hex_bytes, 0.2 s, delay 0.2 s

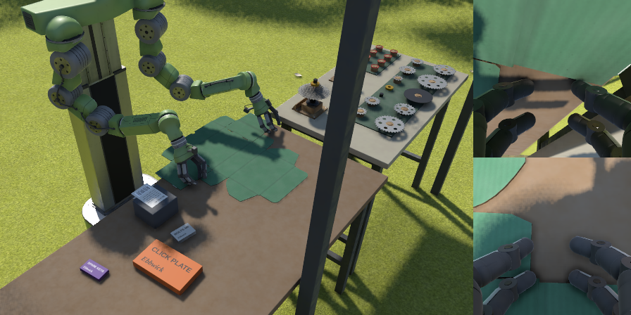R -143 1196 1340, 42 84 -35, -65 1 -76, 33, tips 18 -24 147, 18 24 147, -18 24 147, -18 -25 147. L 182 1196 1703, 52 83 -19, 35 0 94, 34, tips 19 25 147, 18 -25 147, -18 -24 147, -18 24 147. Base. Camera 2002, 1 63 78, 100 -1 0

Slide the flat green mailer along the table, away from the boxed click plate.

807801811800800800BC88008008008008008008008008008008008007FA7FA810800800800BAF800800800800800800800800800800800800808800800
